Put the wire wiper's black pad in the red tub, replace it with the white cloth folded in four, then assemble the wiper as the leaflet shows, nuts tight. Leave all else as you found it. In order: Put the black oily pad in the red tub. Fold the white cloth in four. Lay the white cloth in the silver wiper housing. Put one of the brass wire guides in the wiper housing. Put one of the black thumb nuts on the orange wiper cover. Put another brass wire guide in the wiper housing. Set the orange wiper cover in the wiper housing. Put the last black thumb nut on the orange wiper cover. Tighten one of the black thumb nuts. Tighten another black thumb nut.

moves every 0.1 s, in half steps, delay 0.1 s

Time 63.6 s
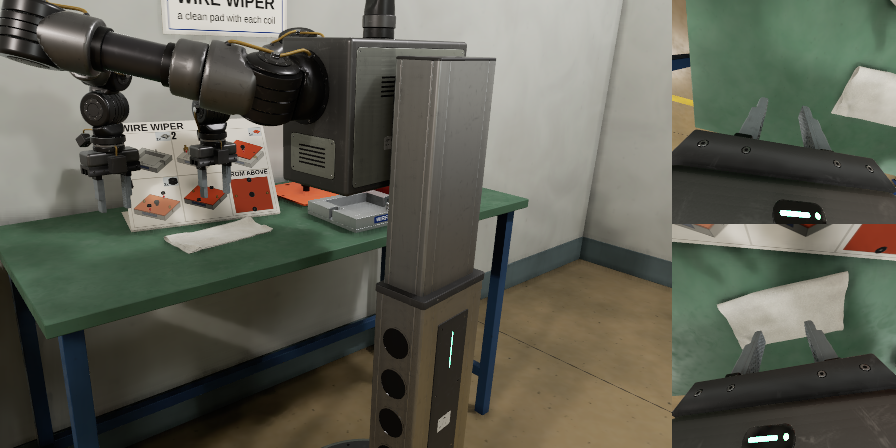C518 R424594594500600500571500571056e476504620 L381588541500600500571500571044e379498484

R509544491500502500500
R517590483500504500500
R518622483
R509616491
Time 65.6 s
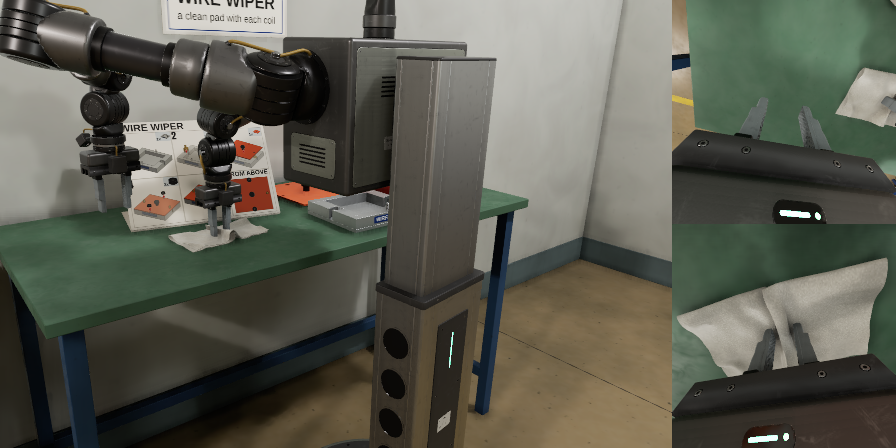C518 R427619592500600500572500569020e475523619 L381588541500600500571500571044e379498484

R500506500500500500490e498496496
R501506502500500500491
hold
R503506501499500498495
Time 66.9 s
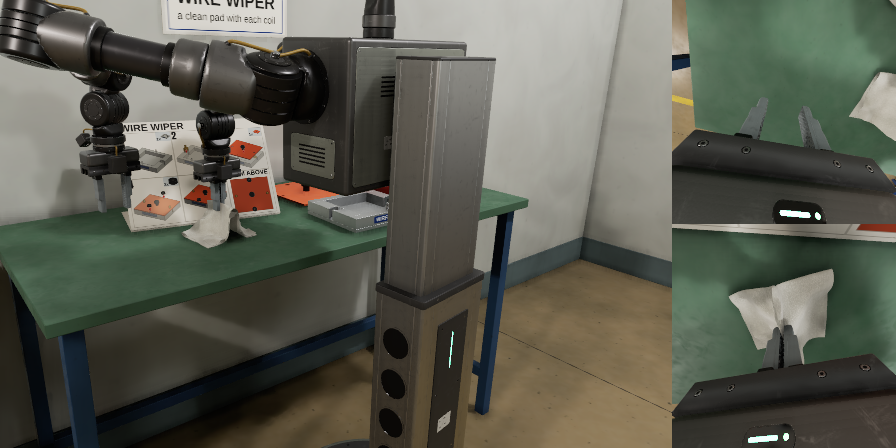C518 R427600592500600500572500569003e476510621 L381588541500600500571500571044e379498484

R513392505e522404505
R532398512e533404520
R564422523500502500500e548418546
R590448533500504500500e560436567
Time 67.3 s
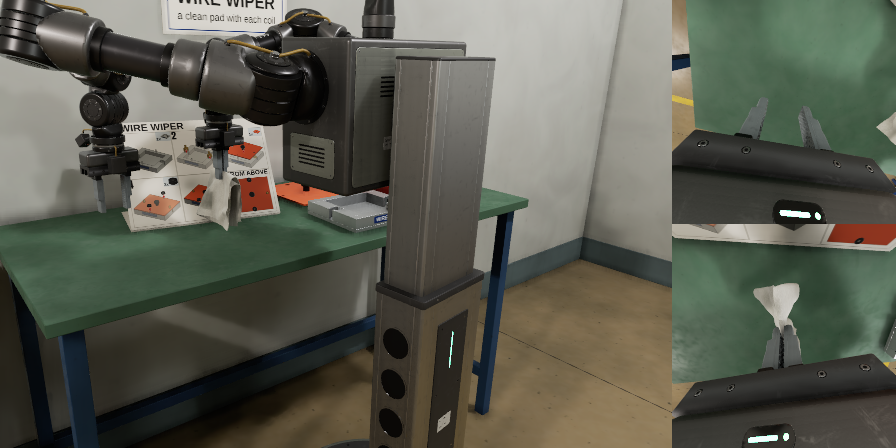C518 R430580593500600500572500569003e480493622 L381589541500600500571500571044e379498484

R607480541e565464582
R613500545499504498500e564488585
R615512544499506498500e565498584
R615514544499506498500
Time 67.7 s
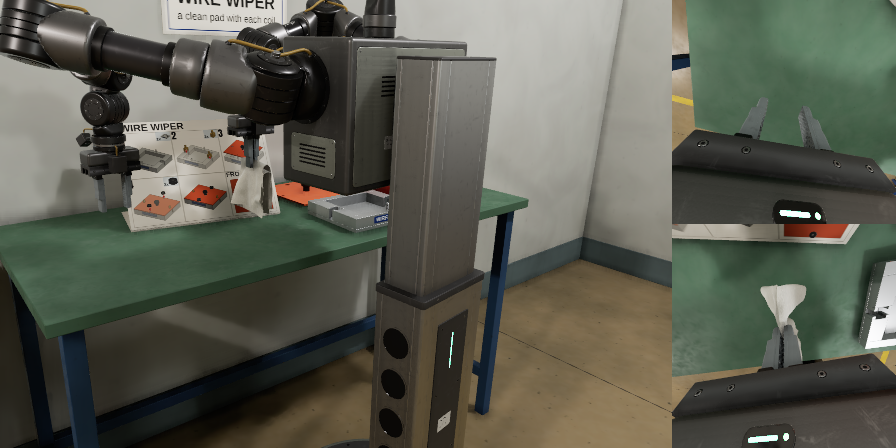C518 R450576600499600501574500567003e491484636 L381588541500600500571500571044e379498484

R617512543499504498500
R617512543499504498500
R615514544499504498500
R612516543499504498500
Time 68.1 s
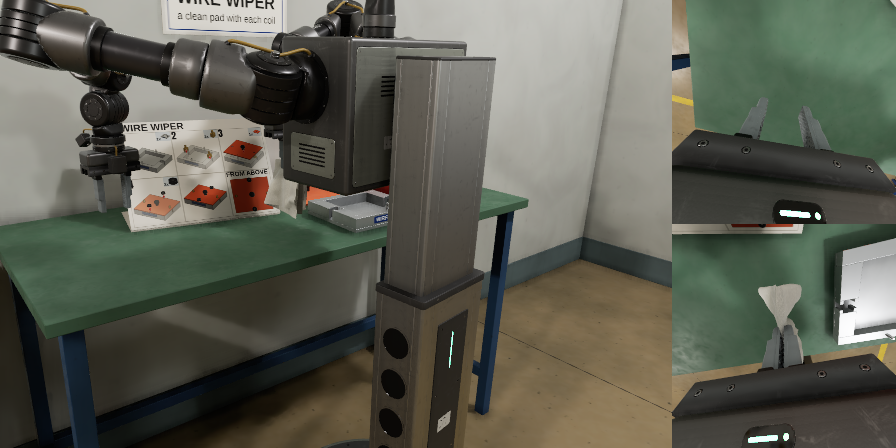C518 R472578609500600500576500565003e505485651 L381588541500600500571500571044e379498484

R607518545498504501500e585510560
R602522550497504503500e597516561
R592528552494504507500
R582532553493502508500
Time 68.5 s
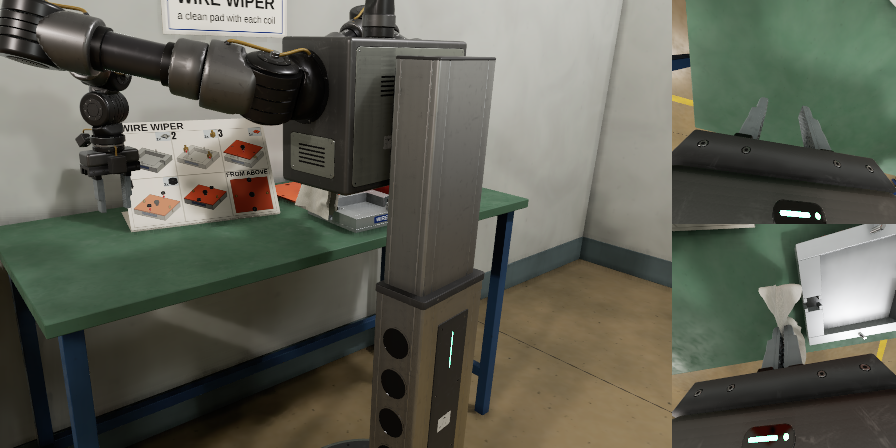C518 R492582618498600499578502563003e521487663 L381589541500600500571500571044e379498484

R574536556492500510500
R570538556490500511500
R566540551491500513500
R562540548489500514500
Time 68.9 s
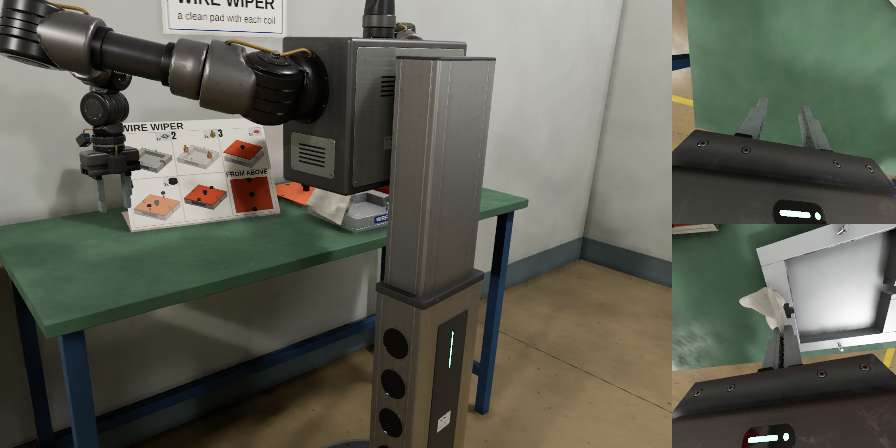C518 R506589628491599493577511562003e546497674 L381588541500600500571500571044e379498484

R556542545489500514500
R552542542488500517500
R549544539488500517500
R546544538486500517500
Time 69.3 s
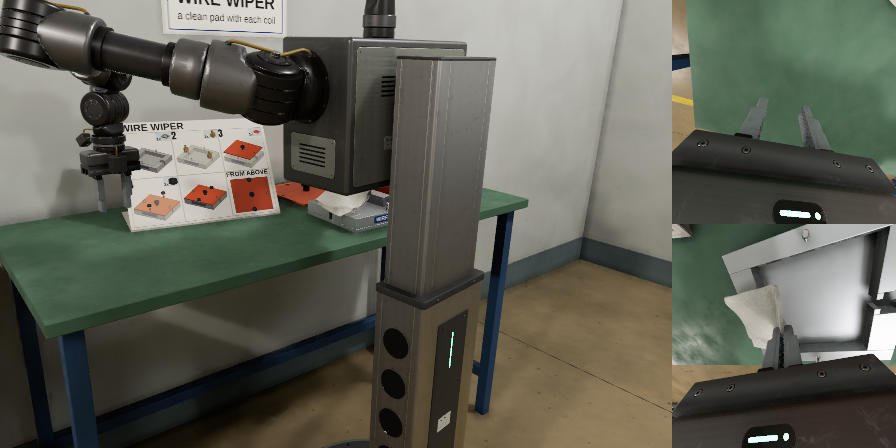C518 R516597636481597485575524561003e575510677 L381588541500600500571500571044e379498484

R543544535487500515500
R539542532491500513500
R536540530492500512500
R534540526493500510500
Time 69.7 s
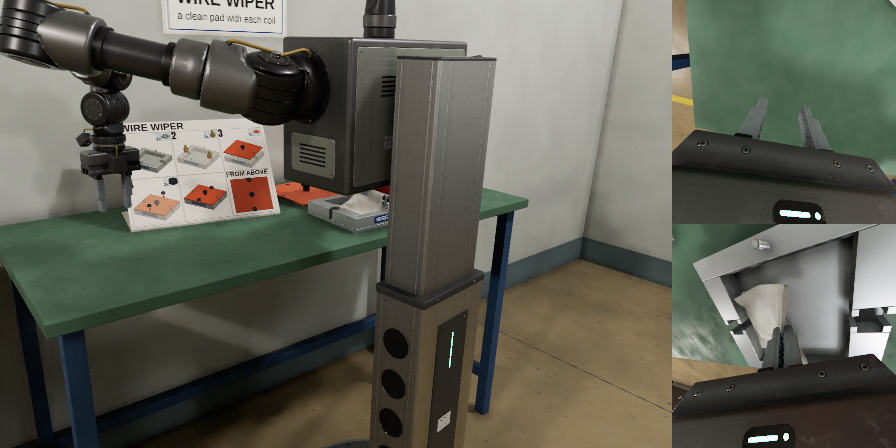C518 R524605643473594478573535559003e598518672 L381588541500600500571500571044e379498484

R531540525493500508500
R531538523494500507500
R521526517
hold
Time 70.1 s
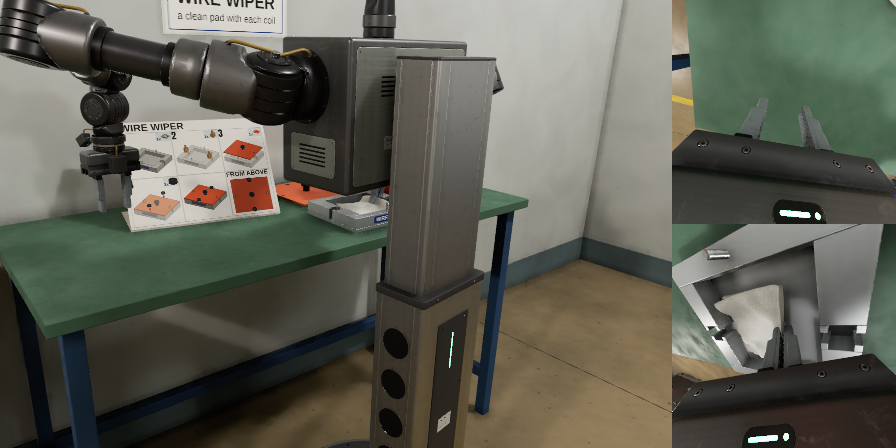C518 R531613648468591474571542557003e607522667 L381588541500600500571500571044e379498484

hold
hold
hold
hold
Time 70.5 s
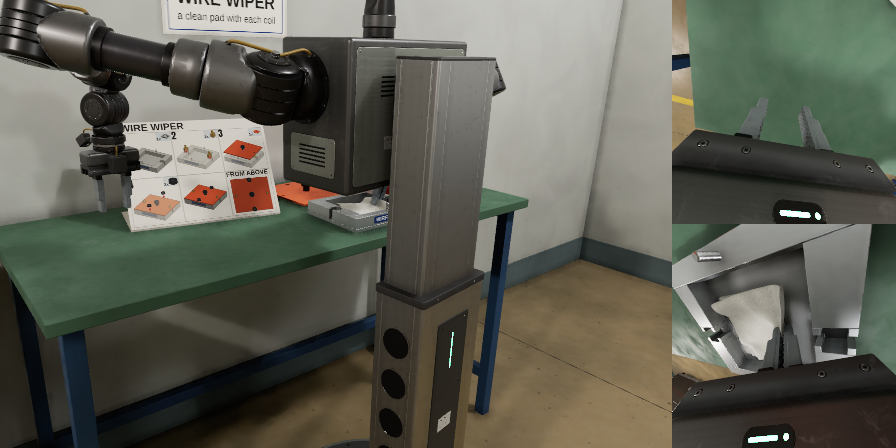C518 R531613648468591474571542557003e609522666 L381588541500600500571500571044e379498484

R499500498
hold
hold
hold
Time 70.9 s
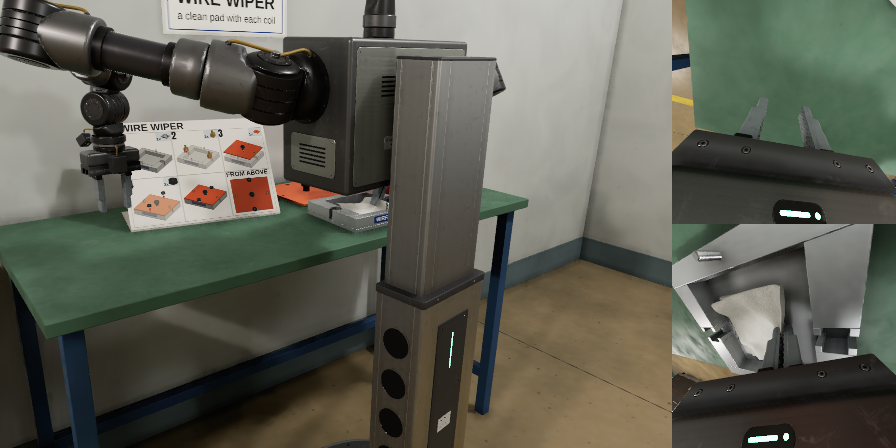C518 R531613648468591474571542557003e609522666 L381588541500600500571500571044e379498484

R500500500498500501527
hold
R500500500
hold
hold
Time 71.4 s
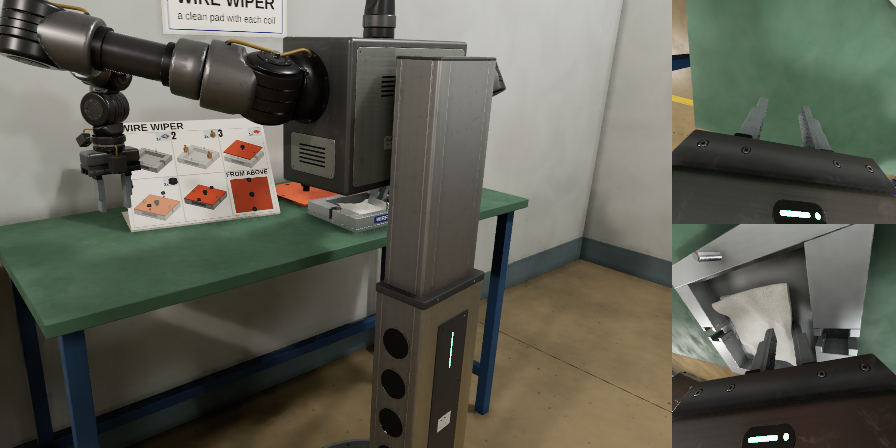C518 R531613648467591473570542557030e609522666 L381588541500600500571500571044e379498484

hold
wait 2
R510474507
R519448513504500498500
R524428518512500488500
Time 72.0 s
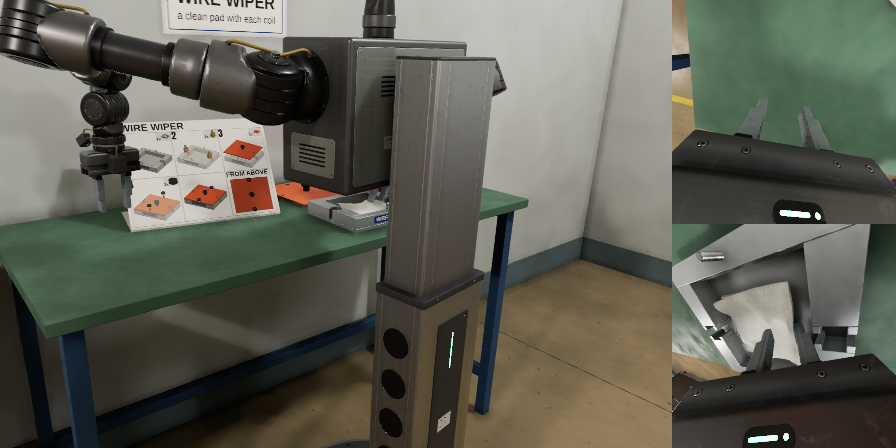C518 R532611649467591473570542557030e609522666 L381589541500600500571500571044e379498484

R522428514520500473500
R514430511534500454500e401450548
R499436503544500442500e327414574
R463448482537500456500e294394565
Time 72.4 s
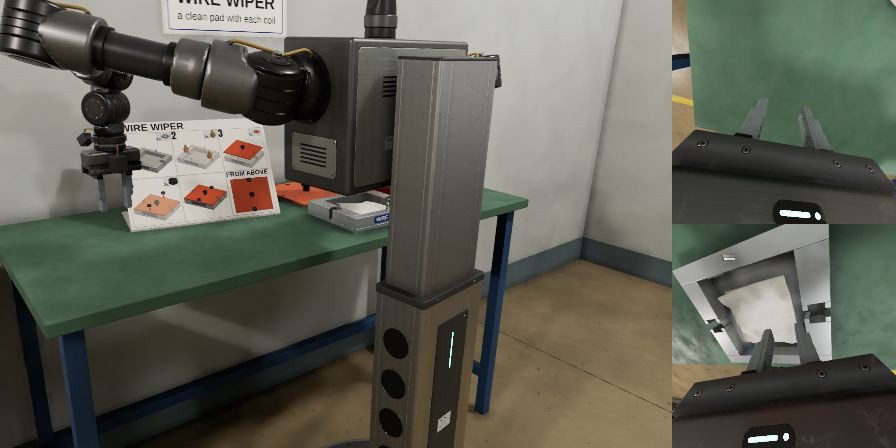C518 R536597651486598488576519562030e607517668 L382588541499600500571500571044e379498484

R428462454e300394535
R408476430e316418512
R406482425e327446497
R403486424e334464484
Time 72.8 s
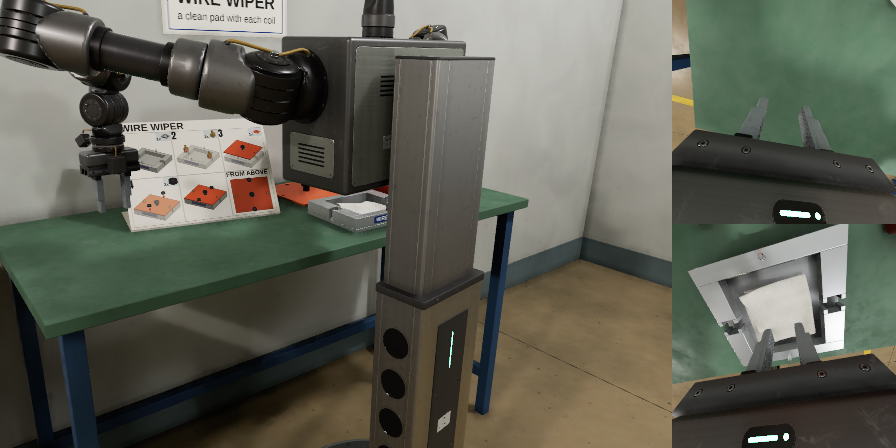C518 R522590642500600501578500563030e570498676 L381589541500600500571500571044e379498484

R405490427
R433494451
R469496477
hold
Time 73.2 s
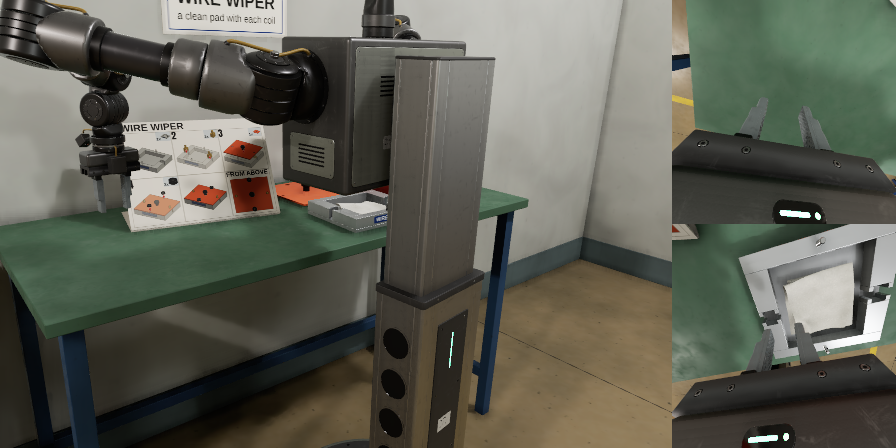C518 R507589631500600500578499563030e542493673 L381589541500600500571500571044e379498484

hold
hold
hold
hold
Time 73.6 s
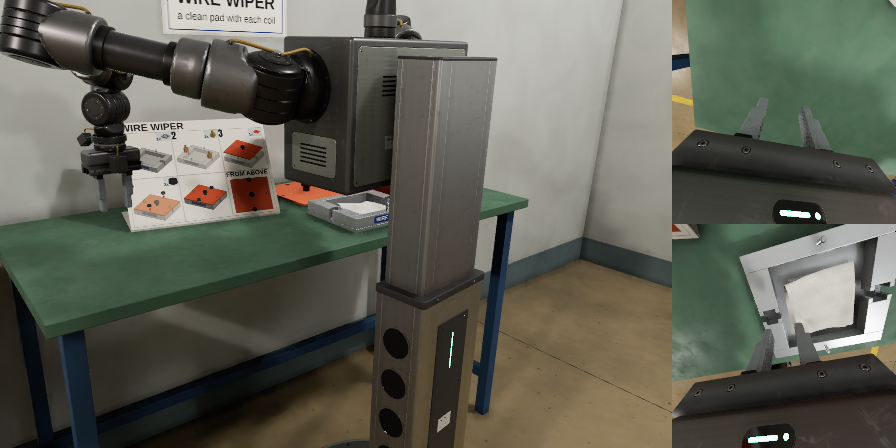C518 R507589631500600500578500563030e542492673 L381588541499600500571500571044e379498484

R496500500
hold
hold
hold
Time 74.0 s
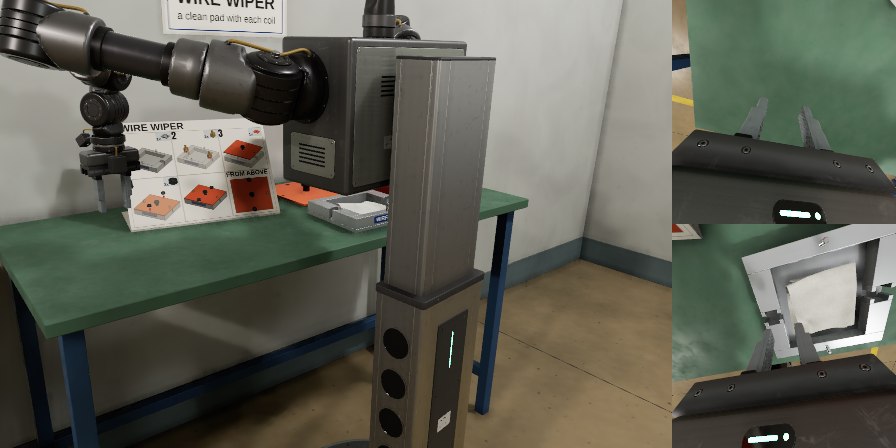C518 R507589631500600500578500563030e541493673 L381588541500600500571500571044e379498484

hold
hold
B500500502
B499500508
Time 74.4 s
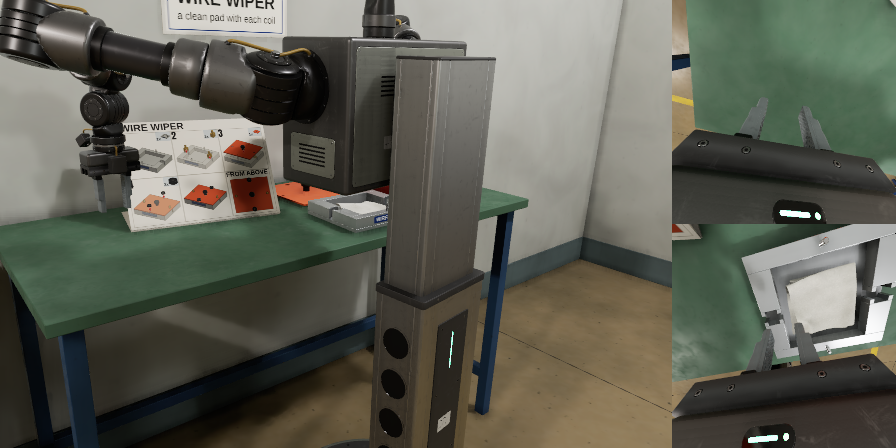C518 R506589631500600500578500563030e541493673 L381588541500600500571500571044e379498484

B498500517
B496500526
R498498496 B495500535
L500500496 B494500544
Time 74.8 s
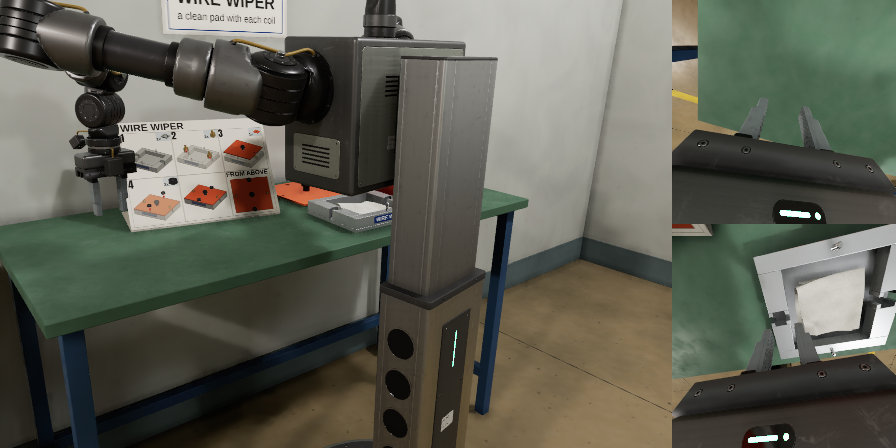C518 R502589629500600500574500567030e536493672 L381588532500600500567500575044e382498477

L500500496 B493500552
R499500498 B491500559
B490499565
L501500497500498500500 B490499571
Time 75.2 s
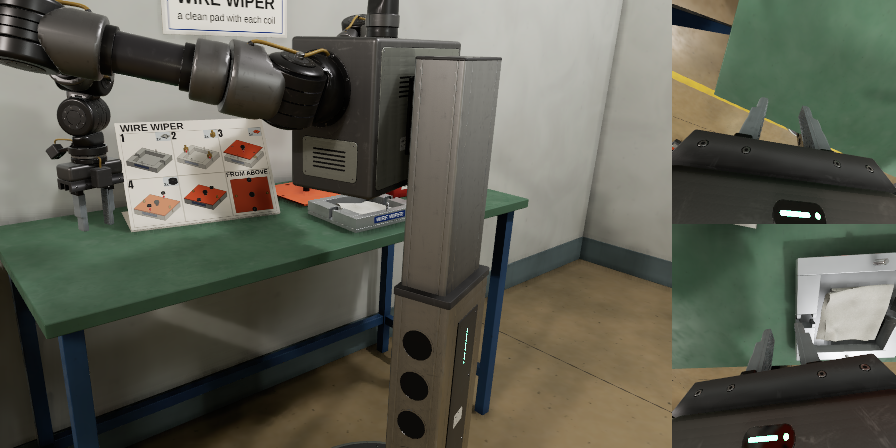C518 R488589621500600500563500577030e517493670 L384589507500600500554500584044e392498454

R499498498 B489499576
L501500497 B489499579
B488499583
R500500500500498500500 B488499585
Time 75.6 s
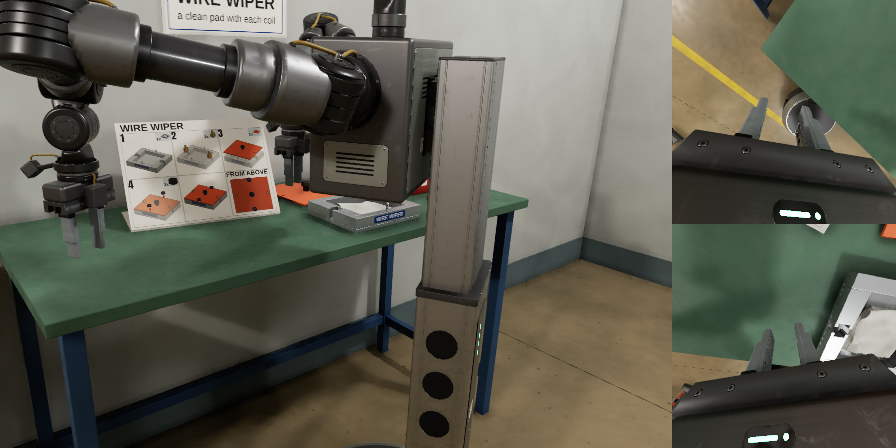C518 R471589606500600500545500589030e489493661 L395589472500600500534500594044e414498424

B487499587
B488499586
R503500501 B488499586
B488499583
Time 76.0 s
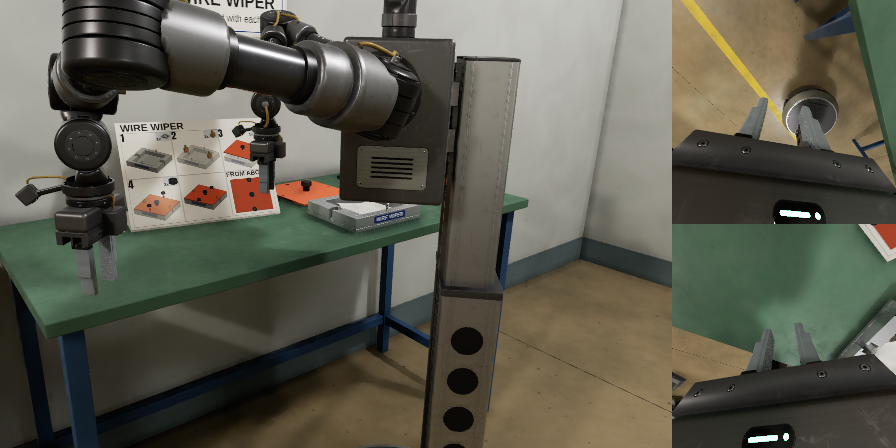C518 R457589586500600500520500598030e461493643 L417589437500600500509500600044e447498395

B488499581
B489499578
B490499573
B490499567
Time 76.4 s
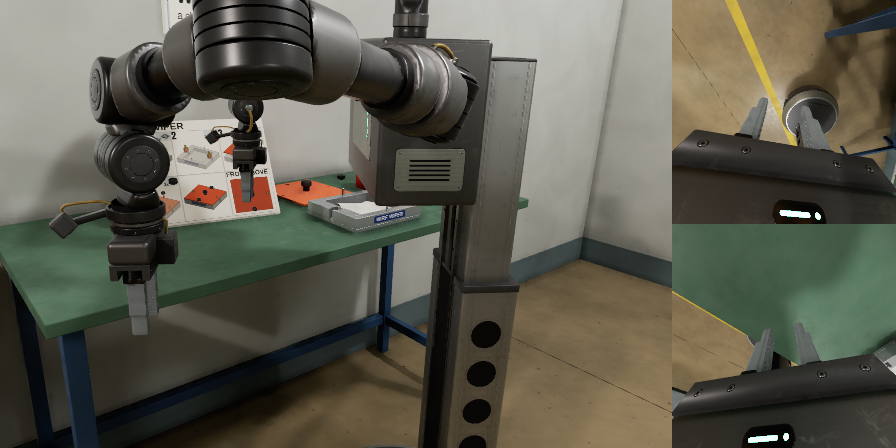C518 R449589565500600500497500600030e439493621 L444589411500600500486500599044e483498376

B491499561
B492499554
L499498503 B494499546
R499500503 B495500537
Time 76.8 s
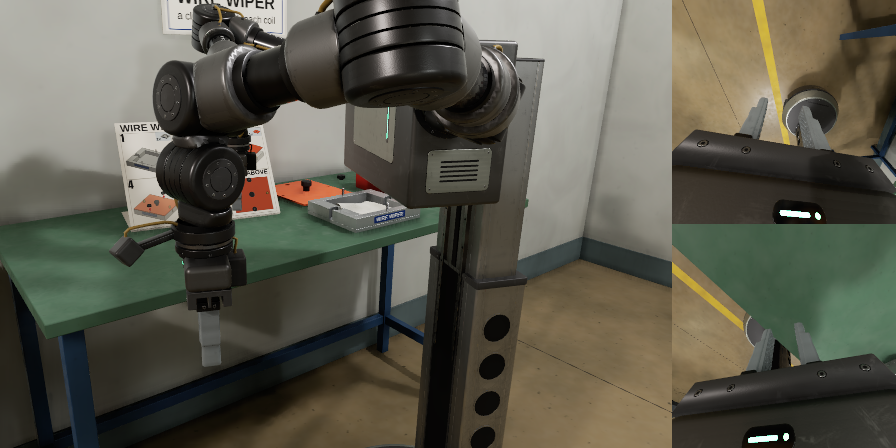C518 R446589548500600500480500598030e426493601 L467589395500600500469500595044e514498368

R499500503 L496500502 B496500529
R499500503500502500500 B497500522
R501500502 B498500513
R501500502 L499498503500502500500 B498500504
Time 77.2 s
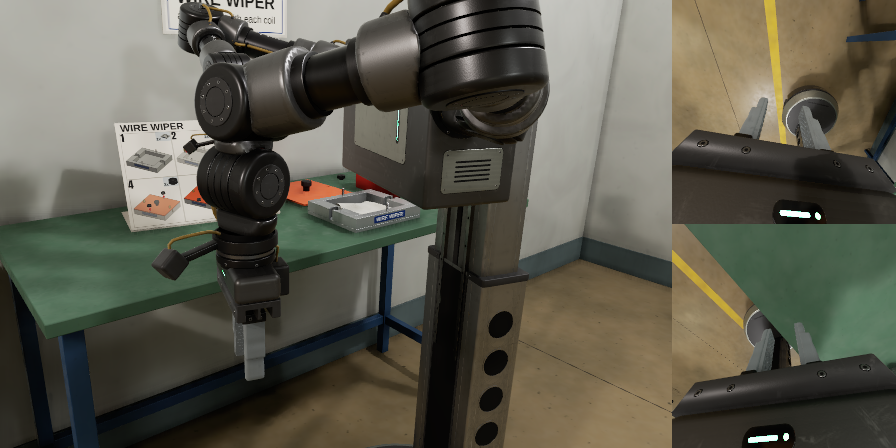C518 R446589541500600500473500596030e421493590 L478589390500600500462500593044e529498366

B493500499
B486500496
L501498502 B476500494
B468500492
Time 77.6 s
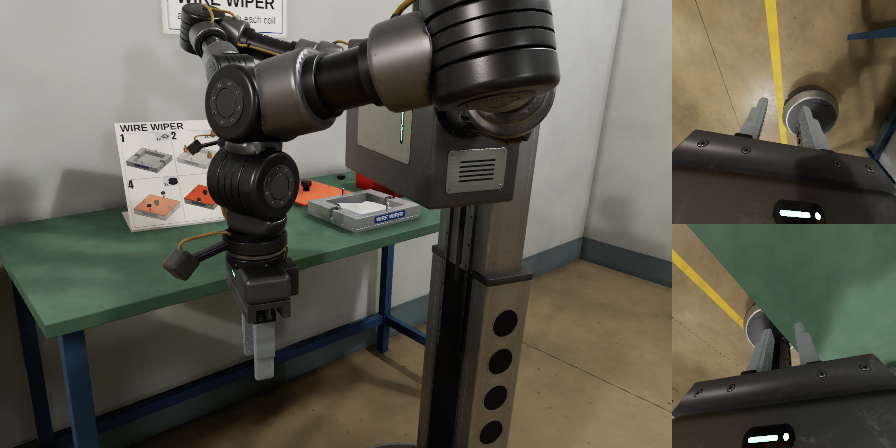C518 R449589542500600500473500596030e423493590 L481589391500600500463500593044e533498367

B460500490
L505498502 B453500489
B446501487
B441501487
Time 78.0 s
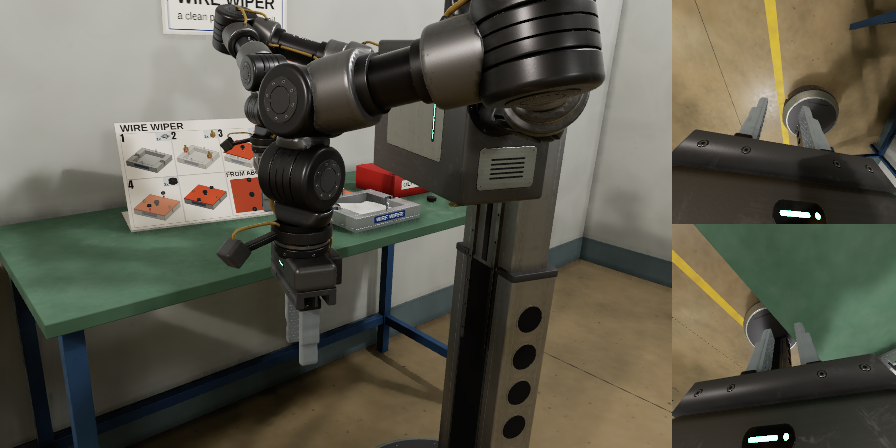C518 R466589551500600500476500597030e440493599 L495589400500600500465500594044e544498374

B436501487
B432501487
B428501485
B427501485
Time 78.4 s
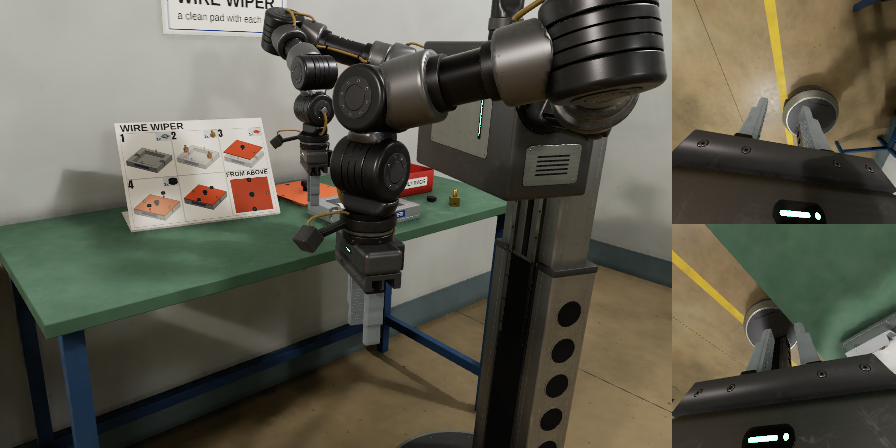C518 R492589565500600500480500598030e467493613 L515589412500600500469500595044e562498384

B425501486
B426501485
B426501485
B429501486
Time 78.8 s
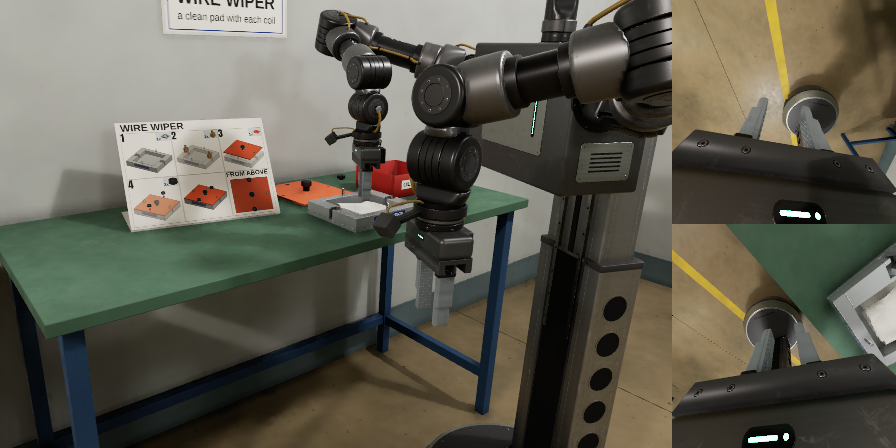C518 R523589579500600500484500599030e500493628 L539588425500600500473500596044e585498394

B432501486
B437501488
B441501488
B447500490
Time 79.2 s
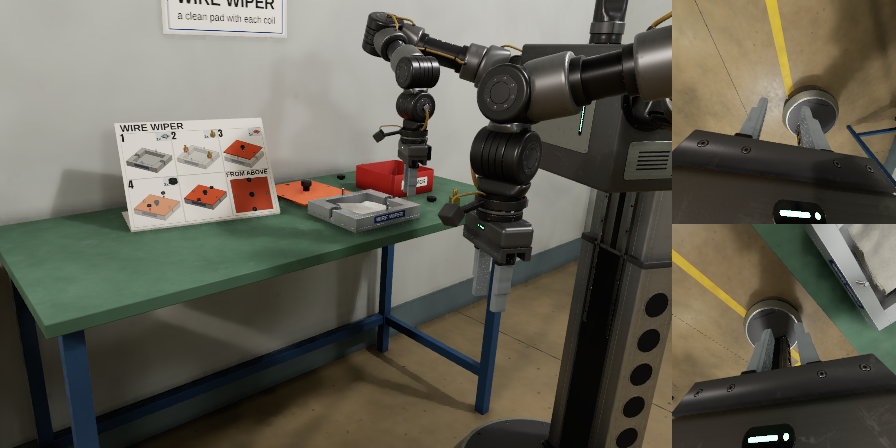C518 R551589590500600500488500599030e530493640 L561588436500600500477500597044e606498403

B455500491
B461500492
B469500492
B477500495
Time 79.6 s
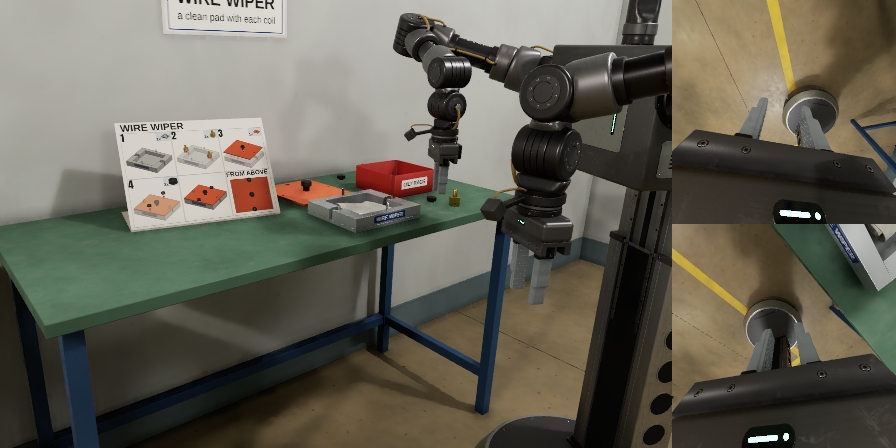C518 R570588597500600500490500600030e552493648 L576588442500600500480500598044e621498409

B486500497
R496502500
B500500496
B502500488
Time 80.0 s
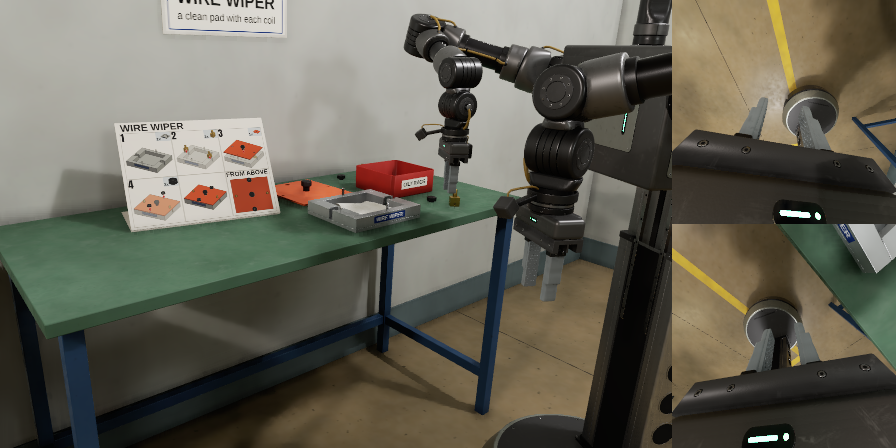C518 R576588599500600500491500600030e560493651 L580588444500600500481500598044e626498411

B502500479
L500498504 B503500470
B503500462
R502500504 B504500453
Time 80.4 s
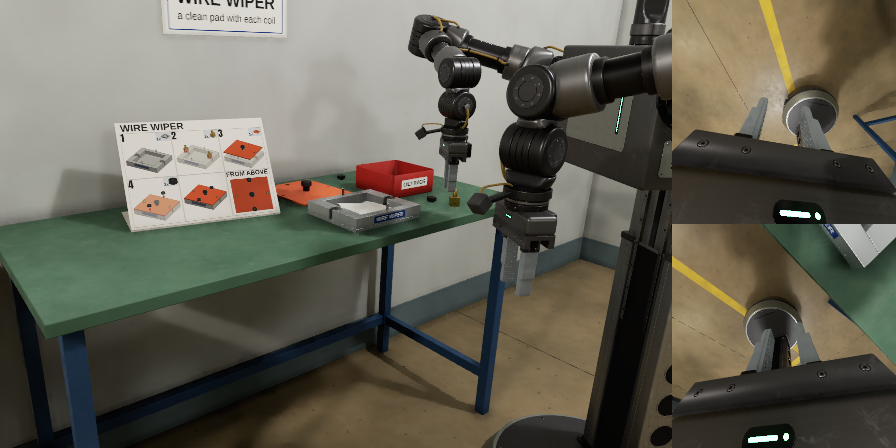C518 R577589605500600500498500600030e564493657 L571588451500600500487500599044e617498414

B504500446
L498500501 B505500439
B505500433
B506500427
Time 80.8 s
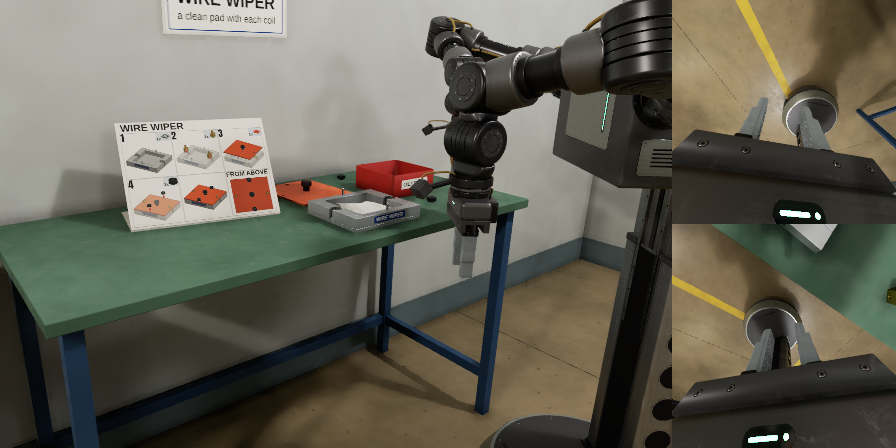C518 R584589620500600500514500599030e578493672 L553589469500600500503500600044e594498424

L499498503 B507500423
L499500503 B507500420
B507500416
B507499413
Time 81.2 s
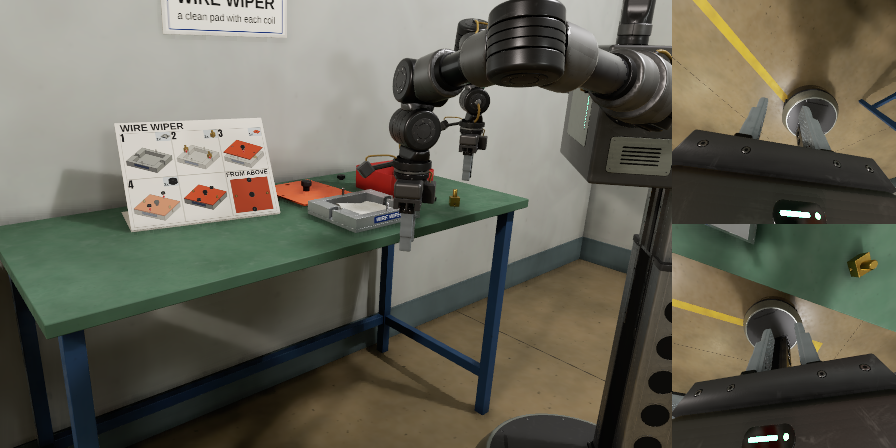C518 R597589639500600500536500593030e602493691 L533589499500600500525500597044e564498445

B507499414
B507499413
B507499413
B507499415
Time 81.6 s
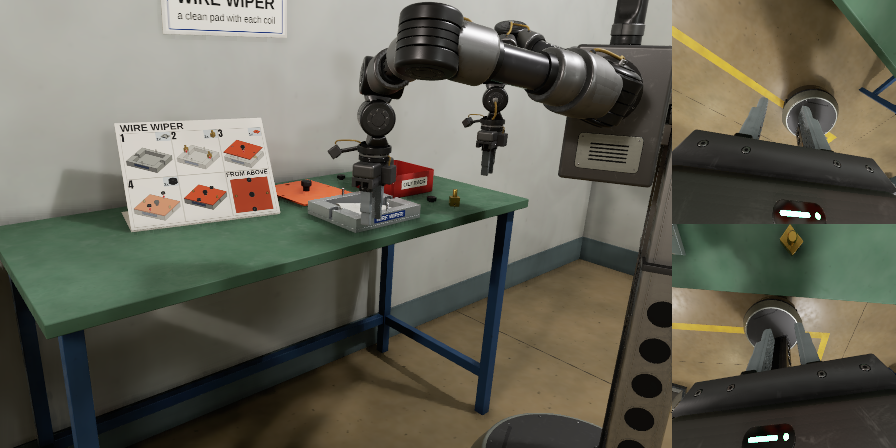C518 R617589656500600500558500581030e635493704 L520589536500600500549500587044e537498476

B507499419
B506499422
B506500427
B506500432
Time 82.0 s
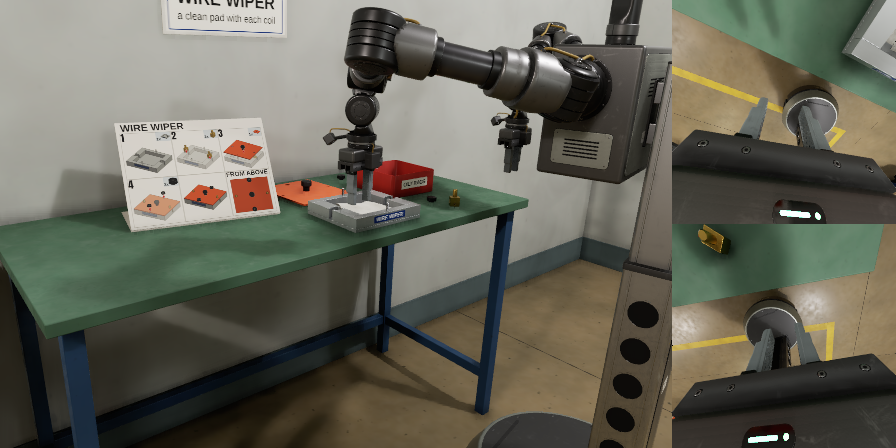C518 R638589667500600500575500566030e667493710 L516589572500600500568500574044e518498511

B505500438
L499500498 B504500444
B504500451
B504500458
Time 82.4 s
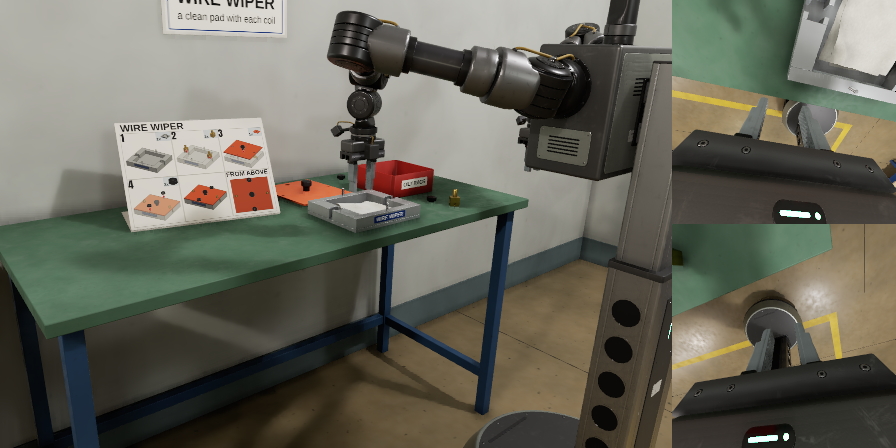C518 R655589671500600500586500552030e693493708 L519589600500600500579500561044e510498541

B503500466
L499500498 B502500475
R497498499 B501500484
L499500494
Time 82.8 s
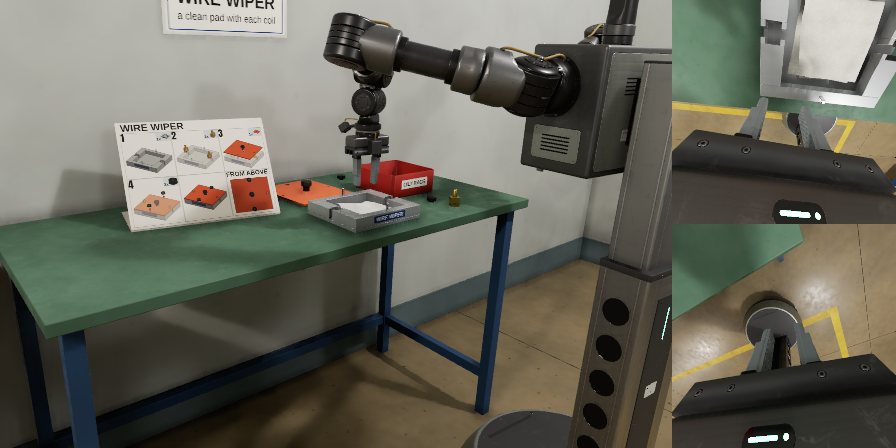C518 R665589673500600500590500544030e707493706 L522589613500600500585500553044e508498557

hold
L498500496
hold
hold
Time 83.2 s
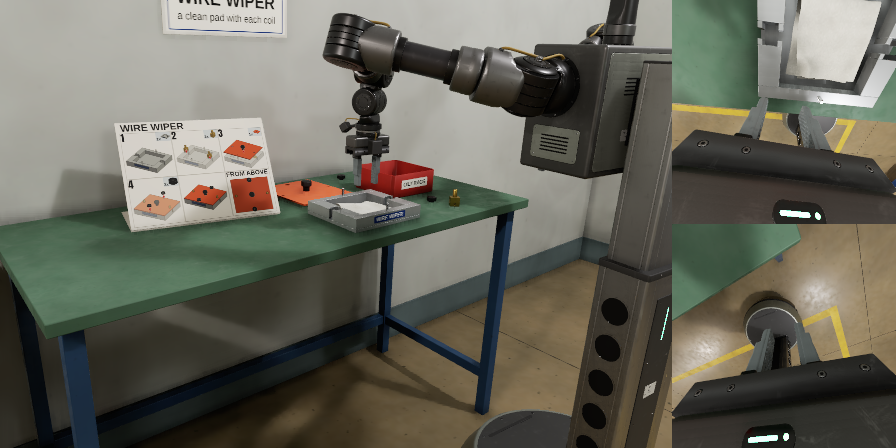C518 R665588672500600500590500543030e708493705 L522589613500600500585500553044e507498559

hold
hold
hold
L535502528500486500500
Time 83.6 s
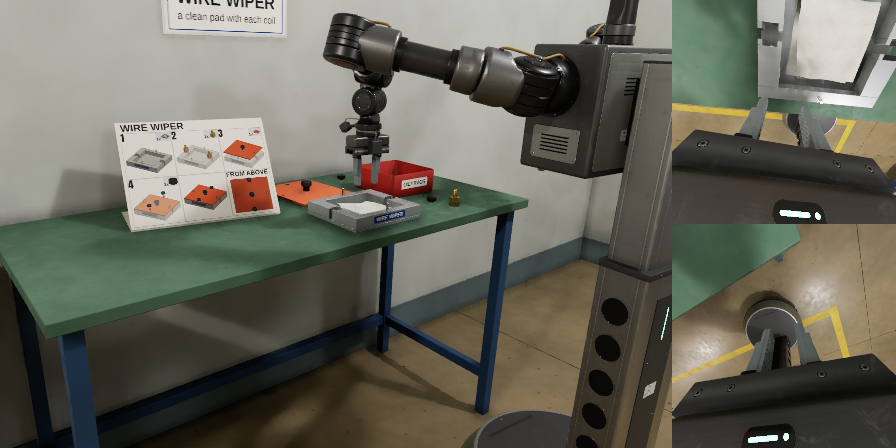C518 R665589672500600500590500543030e708493705 L522589614500600500585500553044e507498559

L571502558500472500500
L597502581500464500500
L599502584500464500500
L598504583500464500500e545494611
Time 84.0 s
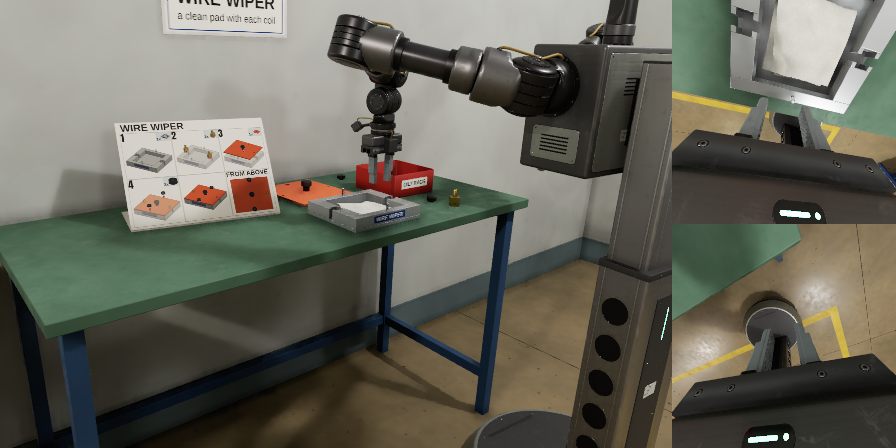C518 R665588672500600500590500543030e708493705 L535589624500600500574500567044e510498570

L595504577500464500500
L594504575500462500500e560488605
L595502577502462499500e566486600
L597502581502462499500e571490597
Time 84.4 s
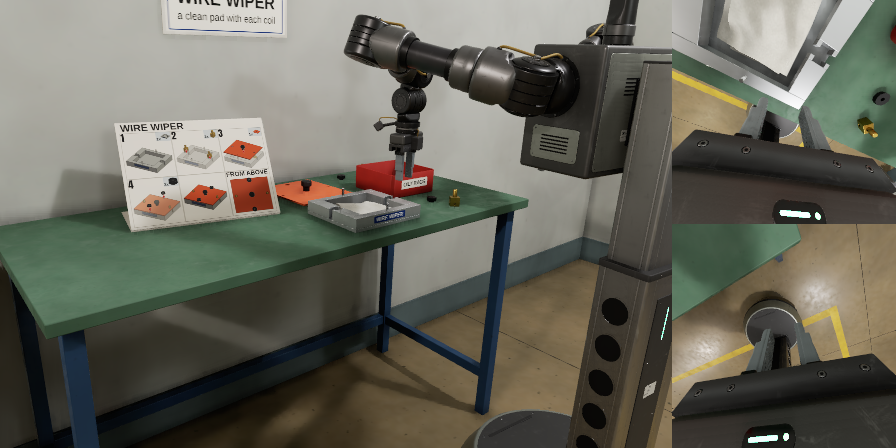C518 R665588672500600500590500543030e708493705 L553590639500600500556501583044e519497591

L597502581500464500500e573502592
L596504579500464500500e575512586
L593502578500464500500e579514580
L593502578502464499500e584518576
